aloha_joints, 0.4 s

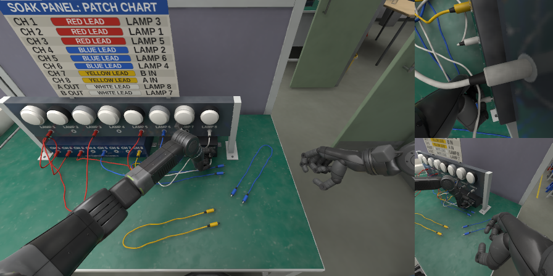R joints -10 78 2 121 97 -50 15, 344 -276 1028, -20 47 -86, 95 31 -5, 13, tips 17 27 106, 17 67 108, 6 43 74, -10 40 66, -21 39 60. L joints 42 7 -50 63 42 -64 151, 568 -24 837, 43 -77 -47, 12 -47 88, 0, tips 14 -36 106, 19 -56 108, 7 -45 63, -10 -43 55, -22 -42 50. Torso joints 393. Base. Head 0 47. Camera 68 -3 1485, 68 0 -73, 0 -100 0
[0.736, 0.127, -0.869, 1.091, 0.726, -1.120, 2.631, 0.00, 0.014, -0.036, 0.106, 0.019, -0.056, 0.108, 0.007, -0.045, 0.063, -0.010, -0.043, 0.055, -0.022, -0.042, 0.050, -0.183, 1.366, 0.040, 2.116, 1.692, -0.865, 0.267, 0.13, 0.017, 0.027, 0.106, 0.017, 0.067, 0.108, 0.006, 0.043, 0.074, -0.010, 0.040, 0.066, -0.021, 0.039, 0.060, 0.393, 0.000, 0.000, 0.000, 0.001, 0.821]

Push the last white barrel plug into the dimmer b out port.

[0.760, 0.113, -0.861, 1.048, 0.733, -1.108, 2.610, 0.00, 0.020, -0.056, 0.094, 0.023, -0.038, 0.094, 0.007, -0.045, 0.063, -0.010, -0.043, 0.055, -0.022, -0.042, 0.050, -0.175, 1.365, 0.032, 2.114, 1.692, -0.866, 0.266, 0.14, 0.017, 0.027, 0.106, 0.017, 0.067, 0.108, 0.006, 0.044, 0.074, -0.010, 0.040, 0.066, -0.021, 0.039, 0.060, 0.393, 0.000, 0.000, 0.000, 0.000, 0.820]
